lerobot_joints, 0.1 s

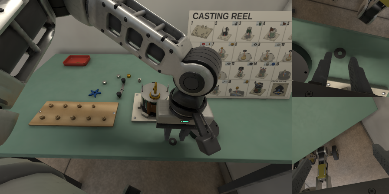R joints 130 64 -103 95 -71 112 -148, 400 -357 1075, 0 0 -100, 0 -100 0, 110. L joints 114 16 -109 121 105 -69 118, 297 17 886, 0 1 -100, -33 94 1, 31. Torso joints 328. Base. Head 22 45. Camera 115 30 1204, 65 26 -71, 37 -93 0
{"right_j1.pos": 129.6, "right_j2.pos": 64.4, "right_j3.pos": -102.7, "right_j4.pos": 94.8, "right_j5.pos": -70.7, "right_j6.pos": 111.5, "right_j7.pos": -147.8, "right_grip.pos": 100, "left_j1.pos": 114.4, "left_j2.pos": 16.0, "left_j3.pos": -109.0, "left_j4.pos": 121.4, "left_j5.pos": 105.1, "left_j6.pos": -68.7, "left_j7.pos": 118.0, "left_grip.pos": 28, "t1.pos": 328.4, "forward.pos": 0.0, "left.pos": 0.0, "turn_left.pos": 0.0, "pan.pos": 21.7, "tilt.pos": 45.3}

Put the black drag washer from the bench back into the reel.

{"right_j1.pos": 129.6, "right_j2.pos": 64.4, "right_j3.pos": -102.7, "right_j4.pos": 94.8, "right_j5.pos": -70.7, "right_j6.pos": 111.5, "right_j7.pos": -147.8, "right_grip.pos": 100, "left_j1.pos": 114.3, "left_j2.pos": 15.9, "left_j3.pos": -109.1, "left_j4.pos": 121.5, "left_j5.pos": 104.8, "left_j6.pos": -68.5, "left_j7.pos": 118.2, "left_grip.pos": 28, "t1.pos": 328.5, "forward.pos": -0.2, "left.pos": 0.0, "turn_left.pos": 0.0, "pan.pos": 21.7, "tilt.pos": 45.3}
